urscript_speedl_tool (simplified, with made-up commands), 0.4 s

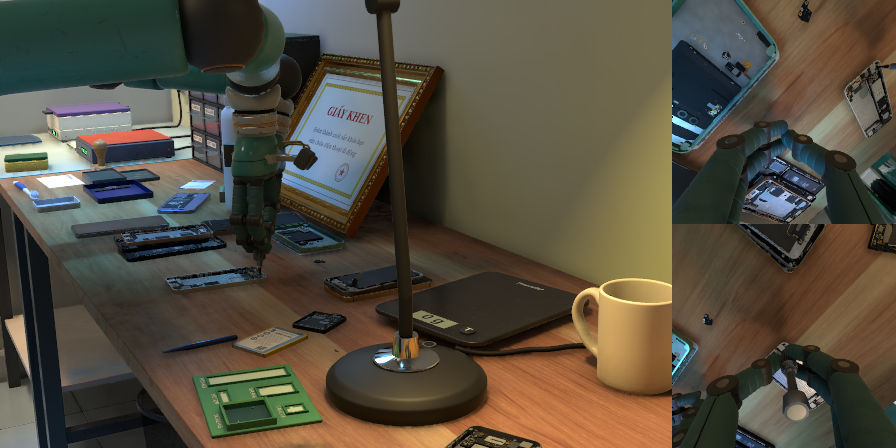R -111 332 1226, 1 100 0, -34 0 -94, 4, tips 0 -10 145, 12 9 146, -12 13 145. L -137 353 1381, -20 95 -23, -34 -29 -90, 0, tips 0 6 145, 12 -4 146, -12 -3 146. Base. Camera 391, -1 25 97, 100 2 0

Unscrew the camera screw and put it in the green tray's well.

right: speedl(in_tool([0.000, 0.000, -0.011, 0.00, 0.00, 0.00]), a=5)
right: rq_move(255)
right: set_thumb([0.000, 0.000, 0.000])
right: set_index([0.000, 0.000, 0.000])
right: set_middle([0.000, 0.000, 0.000])
left: speedl(in_tool([0.000, 0.000, 0.000, 0.00, 0.00, 0.00]), a=5)
left: rq_move(255)
left: set_thumb([0.000, 0.000, 0.000])
left: set_index([0.000, 0.000, 0.000])
left: set_middle([0.000, 0.000, 0.000])
set_base([0.000, 0.000, 0.000])
